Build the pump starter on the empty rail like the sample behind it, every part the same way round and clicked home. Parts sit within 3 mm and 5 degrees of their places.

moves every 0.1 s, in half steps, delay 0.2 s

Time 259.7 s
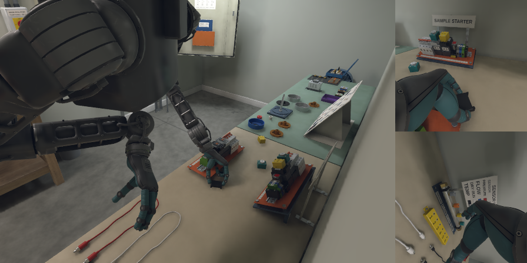C531 R461618347453572448577505436096t515488623i521606624m504606625r487607622e392561337 L523668427490581442401498515026t516483624i515427625m507456573r490460564e461569509

L500498500t501470492i502528491m500500497r500500497
L500492500t501471492m500500497
L498480499502502499500m500500497r500500497
L498470499507504498500t501478495i503520495m500500497
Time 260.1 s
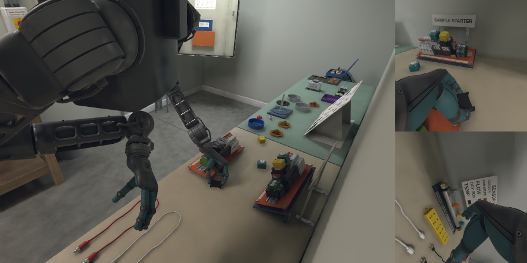C531 R461618347453572448577505436096t515488623i521606624m504606625r487607622e392561337 L523668427490581443401498515025t516482624i514427625m507456569r490459561e461569510

L498466499518506497500t500487498i502512498m500500497r500499497
L498468501527510493500m500500497e536476535
L491472502538514490500m500500497r500499498
L488476507547516488500t500485497i502515497m500499498r500499499
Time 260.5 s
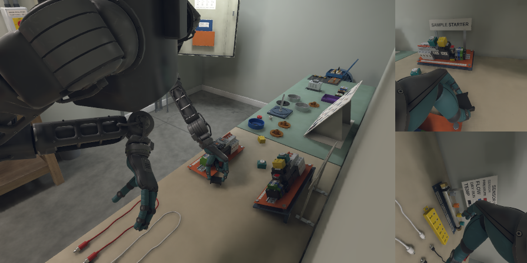C531 R461618347453572448577505436096t515488623i521606624m504606625r487607622e392561337 L523661428490588453402499520026t515482624i514427625m507456565r490459557e465564515

L481478509549518487500t501482496i503517496r500499499
L475480514550518485500t501484497i503515497m500499499r500499499
L472482517551518481500t500487498i502513498
L470482519551516481500t501485498i502515497
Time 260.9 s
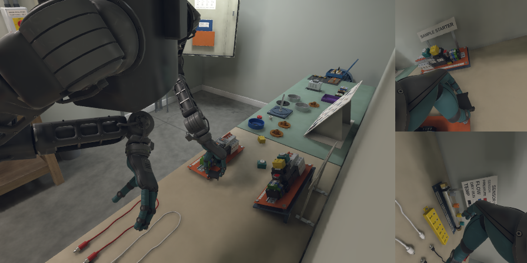C531 R461618347453572448577505436096t515488623i521606624m504606625r487607622e392561337 L519657431495599487405500532026t515482624i515427625m507455563r490457556e470562519

L467482520549516480500t501482497i502518496
L467484522548518478500t501484497i501516496e473506484
L467488522548518476500t501487498i501514497e472510480
L469490521547516474500
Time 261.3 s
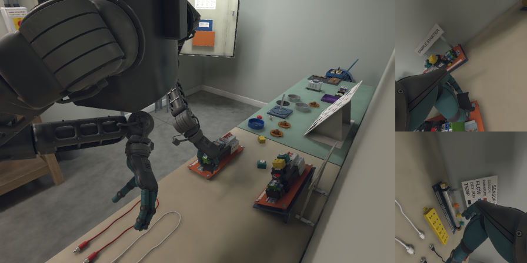C531 R461618347453572448577505436096t515488623i521606624m504606625r487607622e392561337 L513653437511597522410500544026t515482624i515426625m507455562r490457556e464564516

L470494517547516474500i502513498
L473496515545518473500
L478502512543516473500
L483508510539514473500
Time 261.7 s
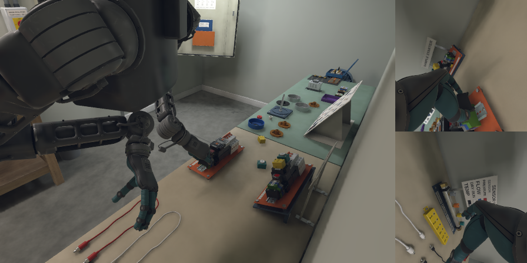C531 R461618347453572448577505436096t515488623i521606624m504606625r487607622e392561337 L508650442536578552417500556026t515482624i515426626m507455562r490457556e458566510

L490514506529512479500
L498520508521510485500
L504524509513504491500
L504526507
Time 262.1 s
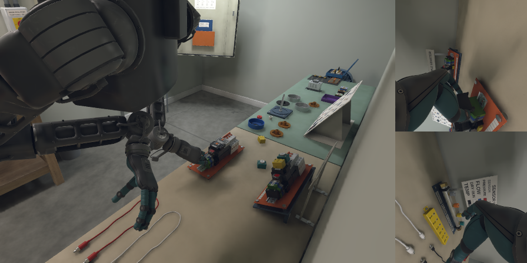C531 R461618347453572448577505436096t515488623i521606624m504606625r487607622e392561337 L506652444549561562422500563026t515482624i515426626m507455562r490457556e455570505

L503520503
L503512503
L501506502
hold
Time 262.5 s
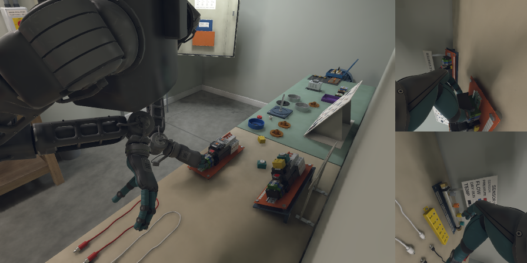C531 R461618347453572448577505436096t515488623i521606624m504606625r487607622e392561337 L507656445551559563422500563026t515482624i515426626m507455562r490457556e456572503

hold
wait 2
L506502500504502507500
L510506501508504515500
L514508502508502515500
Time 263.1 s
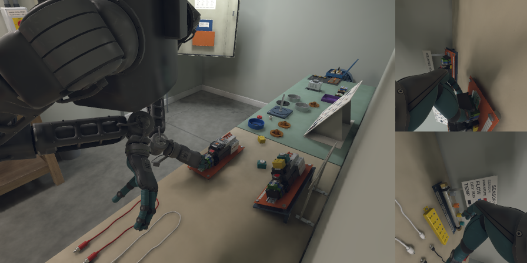C531 R461618347453572448577505436096t515488623i521606624m504606625r487607622e392561337 L507657445550559563422499563026t515482624i515426626m507455562r490457556e456572503

L510510503507500510500t502486498
L504510501
L502510501
L501506504
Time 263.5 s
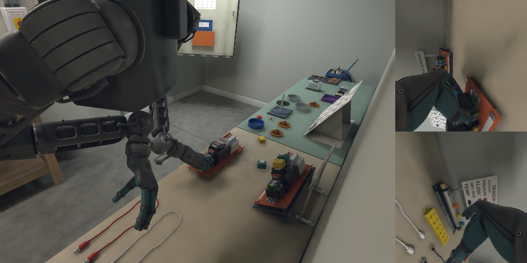C531 R461618347453572448577505436096t515488623i521606624m504606625r487607622e392561337 L509659446546560566423488563026t516482624i515426626m507455562r490457556e456573503

L500502506
L498500506
L496502505499500498500
L496502505495500495500
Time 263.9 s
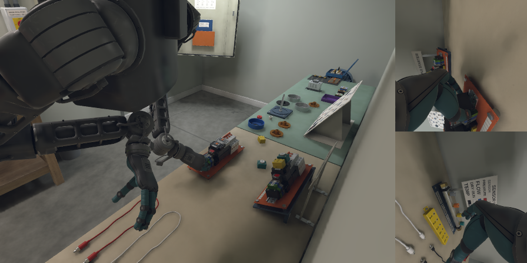C531 R461618347453572448577505436096t515488623i521606624m504606625r487607622e392561337 L509660447546560566424488563026t516482625i515426626m507455562r490457556e457573503

L496502505493500490500
L499506504491500489500
L499508504491500489500
L499506502t500485497i501515497
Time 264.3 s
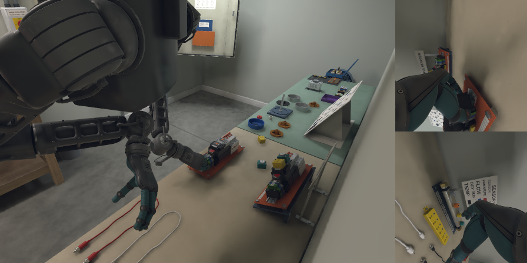C531 R461618347453572448577505436096t515488623i521606624m504606625r487607622e392561337 L509660447549560564423495564026t517482625i516426626m507455562r490457556e457573503

Lt502482497i502518496
Lt503479496i503521495
Lt503477495i503523494
L501504502t504469491i504530490
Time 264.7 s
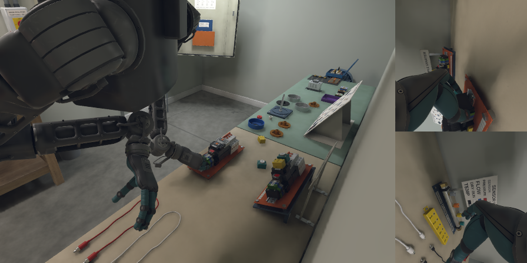C531 R461618347453572448577505436096t515488623i521606624m504606625r487607622e392561337 L508661447551560562423500564026t515482624i515426625m507455562r490457556e457573503

L501512502t506456482i507543480m500500501
L503520505t506454481i508544480
L503526505500500500500t507453480i509545479
L503530505t507454481
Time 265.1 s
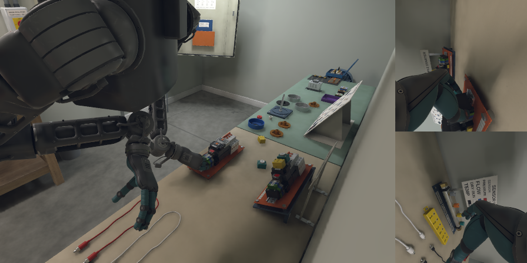C531 R461618347453572448577505436096t515488623i521606624m504606625r487607622e392561337 L508662447551560562423500563024t512480624i514426625m507455563r490457556e457573503

L507526506m500500499
hold
hold
L507508504
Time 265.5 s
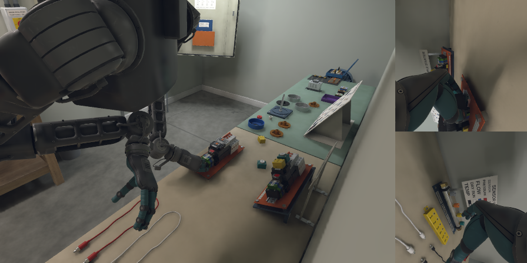C531 R461618347453572448577505436096t515488623i521606624m504606625r487607622e392561337 L508664447551559562422501563023t507479623i514425625m507455563r490457556e457574501

L505502504
L505498504
L503494503
L504494501
hold
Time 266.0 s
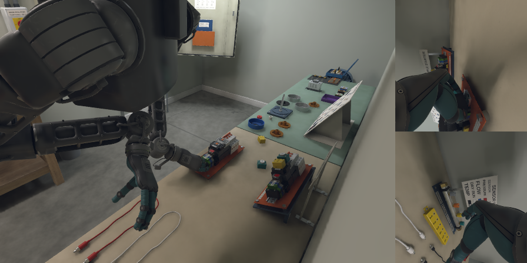C531 R461618347453572448577505436096t515488623i521606624m504606625r487607622e392561337 L508663448551560562423500563024t510479624i514425625m507455562r490457556e457574502

hold
Lt503476493i504526493
Lt499500500i499500500
Lt499502500i499497500
L501498502500502500500t500503500i499495500
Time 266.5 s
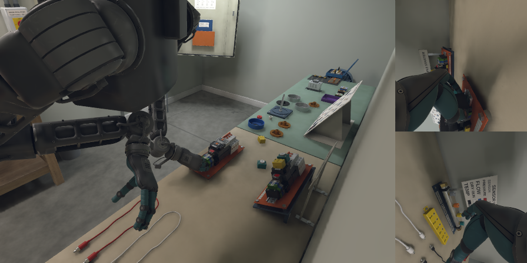C531 R461618347453572448577505436096t515488623i521606624m504606625r487607622e392561337 L508662448551560562423500564025t512481624i516425625m507455562r490457556e457573503

L501498502t501511500i500490500m500501503r500501502
L500496500t502512500i500491500m500501507r500501505
L499488498t502508500i500496500m500501509r500501506
L499476498t502501500r500501506
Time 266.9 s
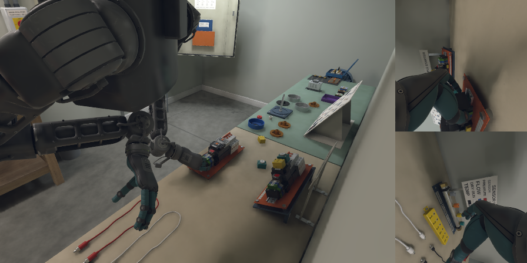C531 R461618347453572448577505436096t515488623i521606624m504606625r487607622e392561337 L508662448551560561423500564039t513490624i515415625m507456566r490458558e457573503

L504460499497496503500m500500505r500501505
L515448500492492506500r500501504
L534442503487486509500e513478528
L557442505484482512500
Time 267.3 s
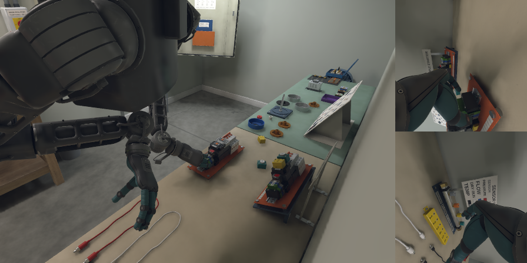C531 R461618347453572448577505436096t515488623i521606624m504606625r487607622e392561337 L510653448547564561421500561040t515491624i515415625m507457574r490460565e457569507

L580450510480480513500
L596464514477480514500
L603478516480480513500
L606486515480482511500
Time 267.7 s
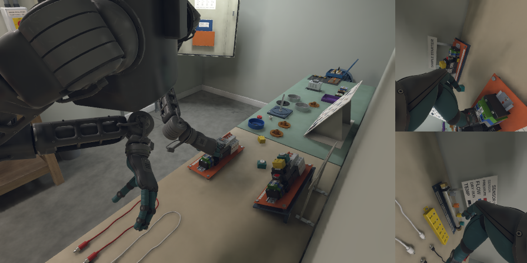C531 R461618347453572448577505436096t515488623i521606624m504606625r487607622e392561337 L527644450531577556413499549040t515491624i515415625m507456574r490460566e462567512

L606494515481484509500e549516503
L607500517481484507500e554520501
L607506517481482507500e552522494
L605512517479482507500e551522489
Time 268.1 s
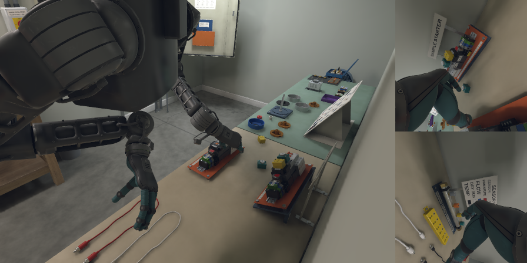C531 R461618347453572448577505436096t515488623i521606624m504606625r487607622e392561337 L546644453520584550408499539040t515491624i515415625m507456574r490460566e472570513

L603520518477482508500
L598528519475480508500
L585534515476478506500
L568538511476480506500
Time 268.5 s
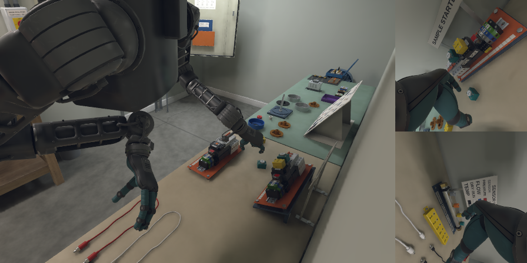C531 R461618347453572448577505436096t515488623i521606624m504606625r487607622e392561337 L568648456509592538404499526040t515491624i515415625m507456574r490460566e483575510

L545534509480484505500
L527524508487490503500
L510512503
L502504501498498499500
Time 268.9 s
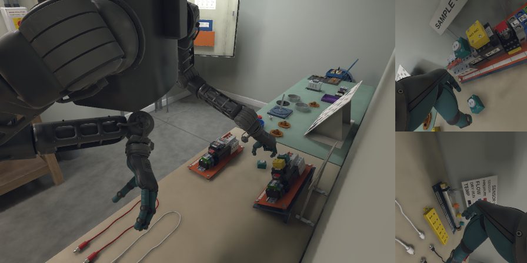C531 R461618347453572448577505436096t515488623i521606624m504606625r487607622e392561337 L578655457502597525401498515040t515491624i515415625m507456574r490460566e488579505

hold
hold
hold
L499508498t500496500i500503500
L497516497501498498500t500489500i501510500m500500498r500500498
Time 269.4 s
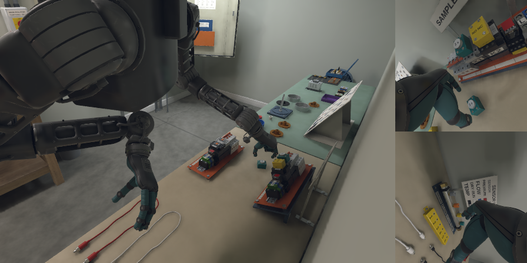C531 R461618347453572448577505436096t515488623i521606624m504606625r487607622e392561337 L578656457502597524401498514040t515491624i515415625m507456574r490460566e488579505

L497530497t500495500i501505500m499500500r499500500
L494540498500496500500t500502500i500498500m500500501r500500501
L499540498t500506500
L501534498m500500501
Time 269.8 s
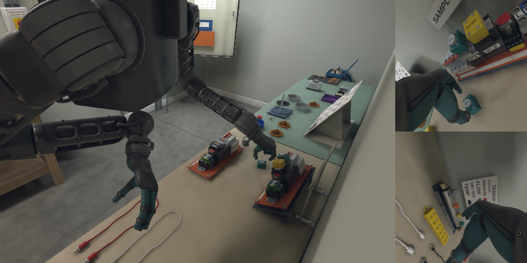C531 R461618347453572448577505436096t515488623i521606624m504606625r487607622e392561337 L577663457502597524401499512034t515487624i515419625m506457574r490460566e487582502

L500524500
L500514500
hold
hold
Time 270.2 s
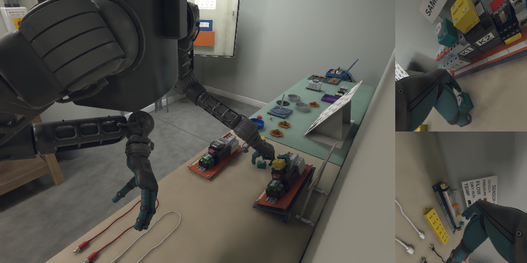C531 R461618347453572448577505436096t515488623i521606624m504606625r487607622e392561337 L577667457502597524401499512038t515490624i515417625m506457574r490460566e486584499

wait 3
Lt500494500i500505500
hold
Lt500494500i500505500
Lt500496500i500505500
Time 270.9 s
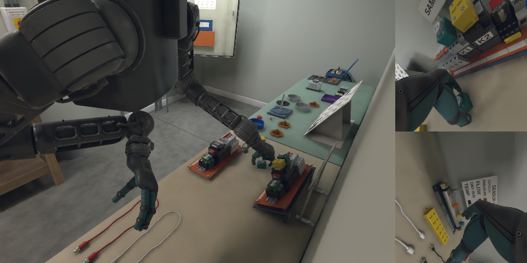C531 R461618347453572448577505436096t515488623i521606624m504606625r487607622e392561337 L578667456502597524401499512034t515487624i515420625m506457574r490460566e487584499

Lt500497500i500505500
Lt500497500i500505500
Lt500496500i500505500
Lt500496500i500505500
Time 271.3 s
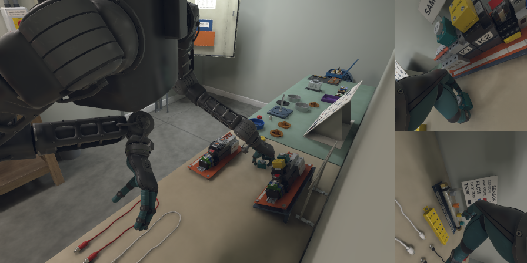C531 R461618347453572448577505436096t515488623i521606624m504606625r487607622e392561337 L578667456502597524401499512026t515482624i515425625m506457574r490460566e487584499

Lt500496500i500505500
Lt500499500i500502500
Lt501490498i501511497m500500498r500500498
Lt502481495i503520494m500500497r500500497
Lt502474493i503525492m500500497
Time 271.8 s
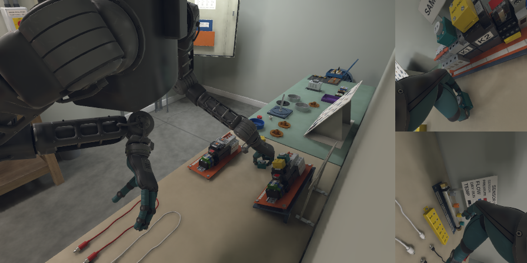C531 R461618347453572448577505436096t515488623i521606624m504606625r487607622e392561337 L578667456502597524401499512022t515480624i515429626m506457574r490460566e487584499

Lm500500497r500500497
L500498500t502474493i504525492m500500497r500500497
L500494500m500500497
L499486502m500500497r500500497
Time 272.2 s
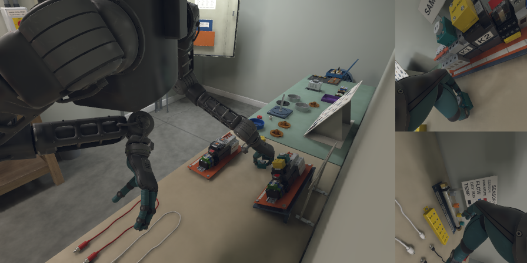C531 R461618347453572448577505436096t515488623i521606624m504606625r487607622e392561337 L578667456502597524401499512019t515478624i515431625m506456570r490460562e487584499

L497474503500504500500
L489462509500508500500m500500497r500499497e497472539
L477452516500514500500
L458448524500520500500m500500497r500499498
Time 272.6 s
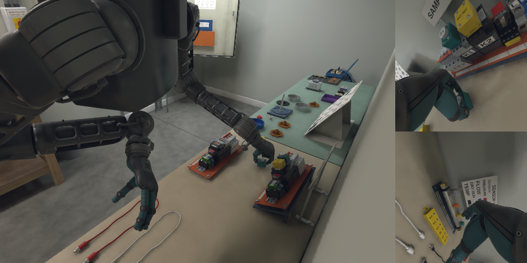C531 R461618347453572448577505436096t515488623i521606624m504606625r487607622e392561337 L576661458503597524401499516019t515478624i517431625m506456566r490459558e486581503

L442448528500524500500
L429450532500524500500
L424452533500522500500t504474493m500499499r500499499
L423456530500520500500
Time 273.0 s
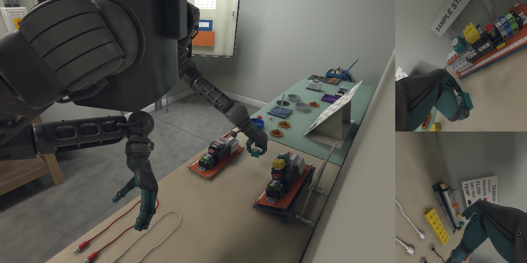C531 R461618347453572449577505436096t515488623i521606624m504606625r487607622e392561337 L566651463507597523405500530019t515478624i517431625m506456564r490458557e481566518

L425456531500518500500
L435464525499516502500e481412538
L456476517499512502500e487438523
L472486511500508500500e483464510
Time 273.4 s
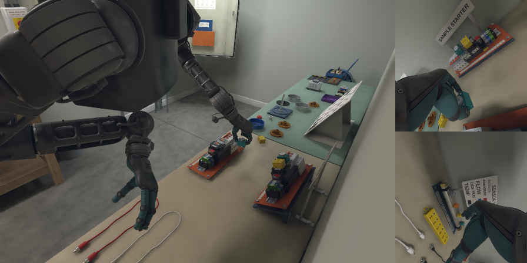C531 R461618347453572449577505436096t515488623i521606624m504606625r487607622e392561337 L549641470510597522410499544019t516478624i517431625m506455563r490457556e475546529

L475490509502506501500e452490493
L475490509502506501500e393526460
L474488511500506500500e362544430
L474488511500506500500e366544415
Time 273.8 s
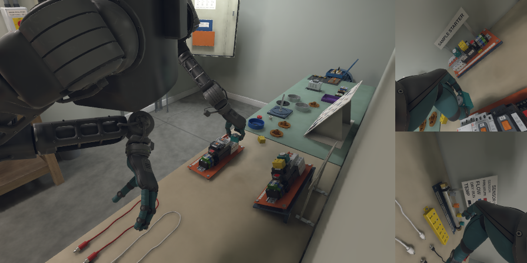C531 R461618347453572448577505436096t515488623i521606624m504606625r487607622e392561337 L544638472511597522412499548019t516478624i517431625m506455563r490457556e464544527

L473488513500508500500e380540402
L472488513502512501500e393536393
L467488514502514499500e410528392
L469490514501514498500e430520402
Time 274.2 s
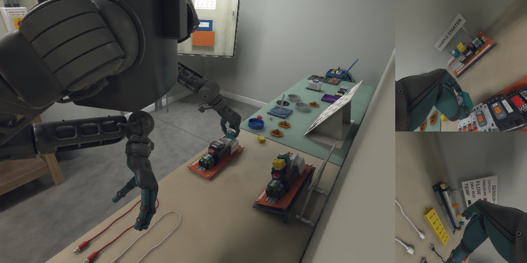C531 R461618347453572448577505436096t515488623i521606624m504606625r487607622e392561337 L539636474511597521415499552019t516478624i517431625m506455563r490457556e438552507

L472498513501514498500e451512424
L475506509501516498500e471506448
L481516507e487504473
L491520504e500506492
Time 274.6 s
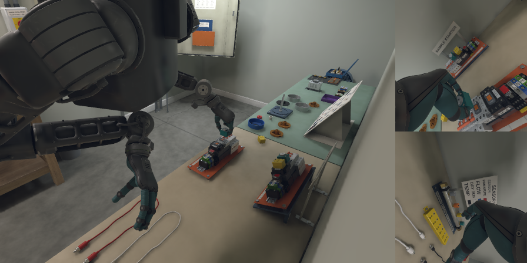C531 R461618347453572448577505436096t515488623i521606624m504606625r487607622e392561337 L533636477515597519421500562019t516478624i517431625m506455563r490457556e427555491

L500518500501502502500t504474492e506510500
L502512501e505506504
L500506500e502502501
hold
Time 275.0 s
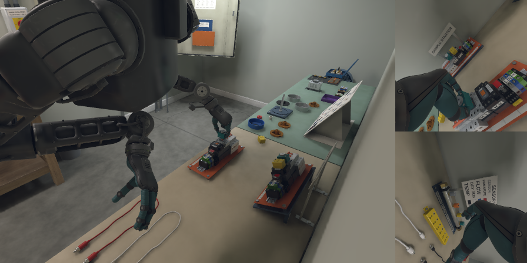C531 R461618347453572448577505436096t515488623i521606624m504606625r487607622e392561337 L532639477515597520422499563019t517478624i517431625m506455563r490457556e427556490

hold
hold
hold
L501504498502498499500
L499510496503498497500
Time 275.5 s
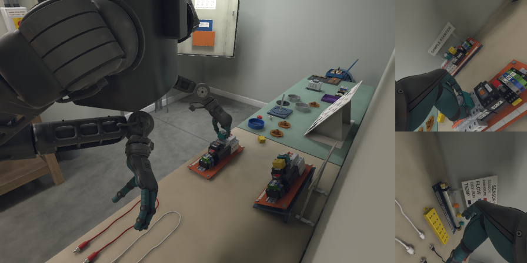C531 R461618347453572448577505436096t515488623i521606624m504606625r487607622e392561337 L532639477515597520422499562019t517477624i517431625m506455563r490457556e427556490

L498512493503498497500
L499512498
L502508499
L504504501
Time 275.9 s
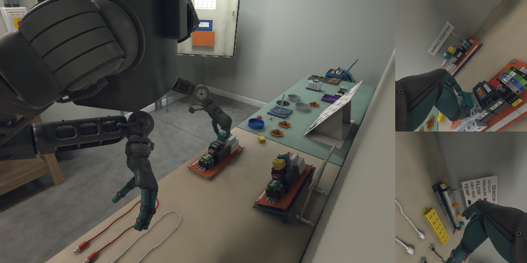C531 R461618347453572448577505436096t515488623i521606624m504606625r487607622e392561337 L532641476516596522421499561019t518477624i517431625m506455563r490457556e426557487

L503502503
L501502504
L498502501
L496502501
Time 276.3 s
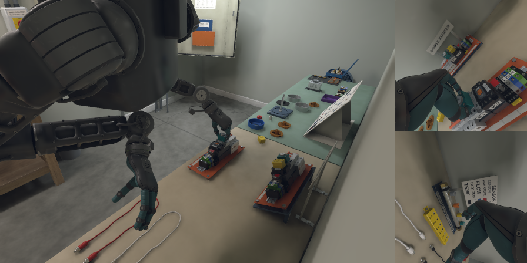C531 R461618347453572448577505436096t515488623i521606624m504606625r487607622e392561337 L532642477516596522421499561019t517477624i517431625m506455563r490457556e427558487

L499504498
L501506498
hold
hold
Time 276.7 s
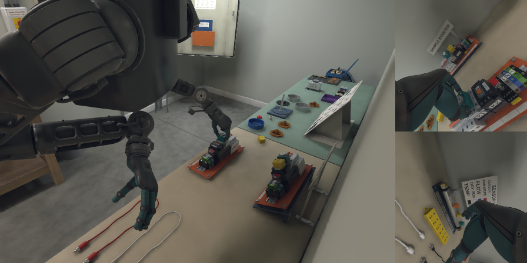C531 R461618347453572448577505436096t515488623i521606624m504606625r487607622e392561337 L532643477516596522421499561019t517477624i517431625m506455563r490457556e427558487

L498510499500498500500t503470490i503530489
L498518499500496500500t505457481i506541479
L496524499t505456480i504543478
L496530499t506455479i503543477
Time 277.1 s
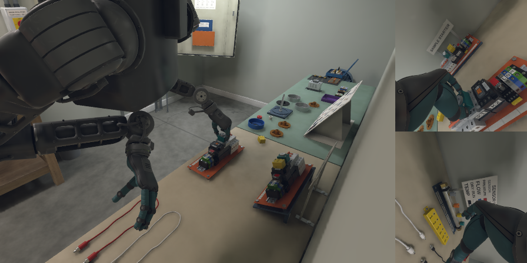C531 R461618347453572448577505436096t515488623i521606624m504606625r487607622e392561337 L532643477516596522420500560019t515477624i518432625m506455563r490457556e426558486

Lt506455480
hold
L499524504
hold
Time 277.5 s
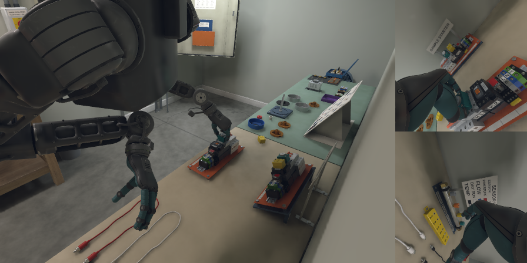C531 R461618347453572448577505436096t515488623i521606624m504606625r487607622e392561337 L532644476516596522420500560019t512477624i515432624m506455563r490457556e426559485

L499522504
L501516504
L501508502
L501500502
L502494501
L504494501
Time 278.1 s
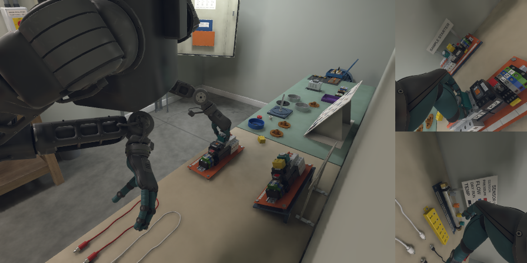C531 R461618347453572448577505436096t515488623i521606624m504606625r487607622e392561337 L532644476516596522420499560019t513477624i515432624m506455563r490457556e426558486

hold
hold
hold
Lt503475493i503524492
L502498501t499500500i500501500
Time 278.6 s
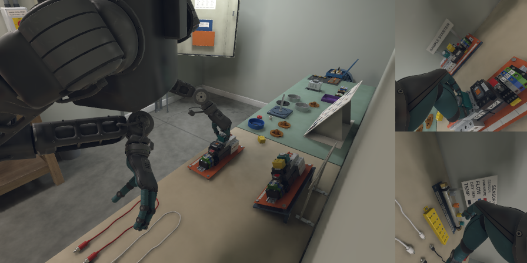C531 R461618347453572448577505436096t515488623i521606624m504606625r487607622e392561337 L532643476516596522420499560020t513478624i515432625m506455563r490457556e427558486

L501498502t500502500i500498500
L501500502t500503499i500496500
Lt501510499i500489500m500501503r500501502
L500500500t501514499i500484500m500500506r500501505
L500492500t502509500i500490500m500502507r500502506
L499480502500498500500t501502501m500500506r500502506e492496492
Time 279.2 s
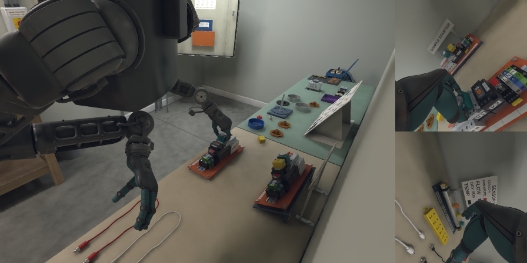C531 R461618347453572448577505436096t515488623i521606624m504606625r487607622e392561337 L532643477516596522420499560031t514486624i515423625m506456565r490458557e427558486

L501466502500494500500i500501501m500500505r500501505e486496477
L504458501500486500500
L511462505500472500500t500499500m500500502
L518470509499460502500t500499500m500500501r500500501e496538416
